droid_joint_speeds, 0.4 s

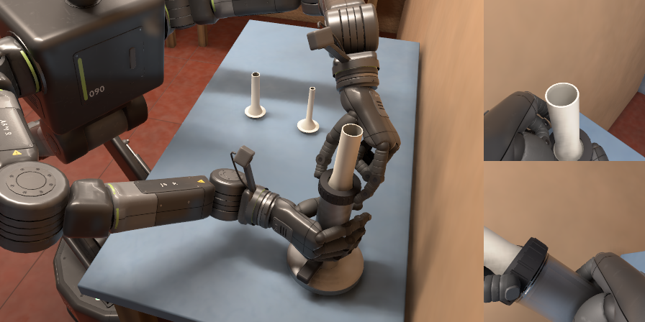R joints 101 17 -109 89 -15 -58 -156, 694 65 112, 58 81 1, 81 -58 0, 12, tips 15 17 123, 23 47 124, 4 41 122, -12 47 122, -28 58 109. L joints 117 31 -89 80 89 -54 62, 663 39 190, -2 -55 -84, -100 3 1, 36, tips 16 -10 124, 15 -78 125, 6 -43 65, -10 -40 58, -21 -40 53. Torso joints 151. Base. Camera 885 -382 663, -52 51 -68, 71 71 -1

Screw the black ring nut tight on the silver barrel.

[-0.07, 0.24, 0.11, -0.13, -0.74, 0.99, 0.48, 1.00, 0.001, 0.003, -0.002, 0.000, 0.000, 0.000, 0.000, 0.000, 0.000, 0.000, 0.000, 0.000, 0.000, 0.000, 0.000, -0.24, -0.26, 0.40, -0.79, 0.81, -0.42, -1.70, 0.78, 0.000, 0.000, 0.000, 0.000, 0.000, 0.000, 0.000, -0.003, -0.004, -0.002, -0.002, -0.002, -0.001, -0.002, -0.004, 0.001, 0.000, 0.000, 0.000]
